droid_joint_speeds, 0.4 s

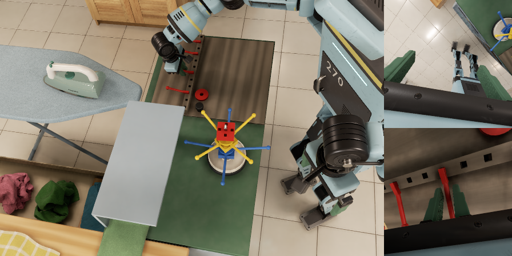R joints 94 47 -116 56 105 -82 43, 476 -478 45, -29 -2 -96, 57 80 -19, 18. L joints -12 145 39 83 140 -99 27, 401 312 519, 0 0 -100, 0 -100 0, 110. Torso joints 514. Base. Camera 698 519 1323, -10 -49 -87, -93 37 -10

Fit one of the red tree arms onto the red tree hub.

[0.00, 0.00, 0.00, 0.00, 0.00, 0.00, 0.00, 1.00, 0.00, 0.00, 0.00, 0.00, 0.00, 0.00, 0.00, 0.00, 0.000, 0.000, 0.000, 0.000]
